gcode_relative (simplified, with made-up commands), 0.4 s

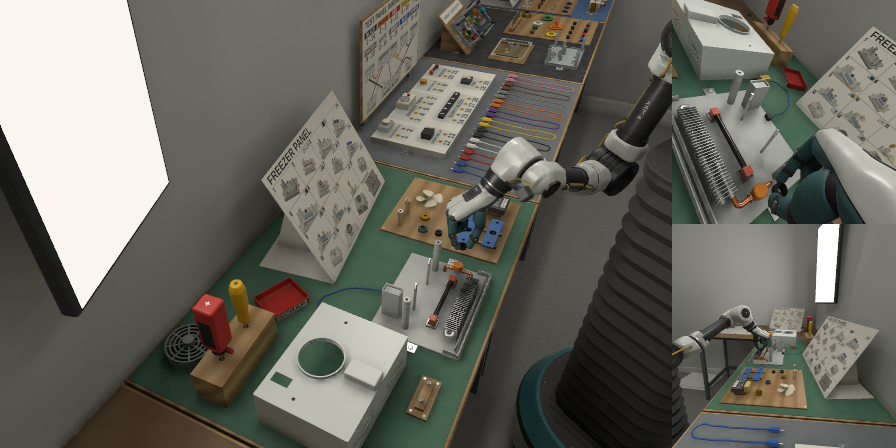R 461 -300 87, 7 12 -99, 87 -50 0, 5, tips 15 32 124, 16 59 125, 7 45 63, -10 42 56, -22 41 51. Base. Camera 1183 322 927, -41 -65 -64, -83 55 -3

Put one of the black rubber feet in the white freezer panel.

G91 G1 X69.8 Y-10.1 Z11.1 A0.4 B0.2 C10.6 S0.0
